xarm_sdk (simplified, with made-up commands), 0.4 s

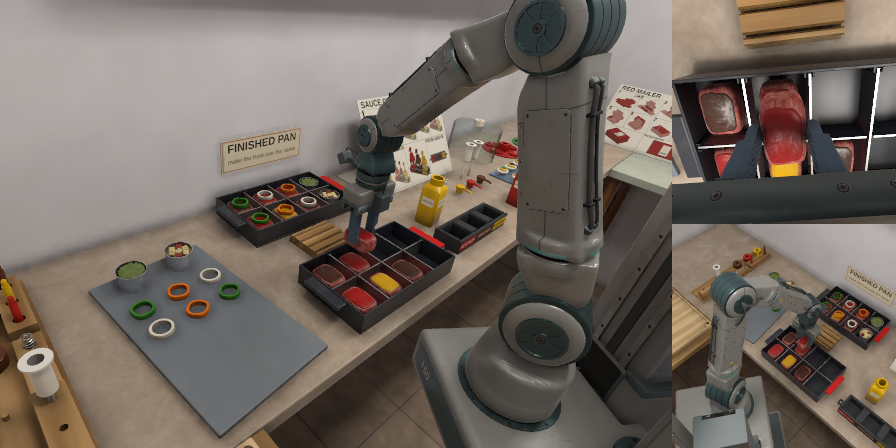R 253 -332 108, 1 1 -100, -81 -58 -1, 42. Base. Camera 473 369 578, -19 -83 -53, -98 15 12
arm.set_servo_cartesian([252.6, -331.9, 107.7, -179.3, 0.1, -54.5])
arm.set_gripper_position(328)
base.move(0.0, 0.0, 0.0)

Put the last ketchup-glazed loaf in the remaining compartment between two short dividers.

arm.set_servo_cartesian([196.0, -372.9, 91.7, -180.0, 0.0, -55.1])
arm.set_gripper_position(305)
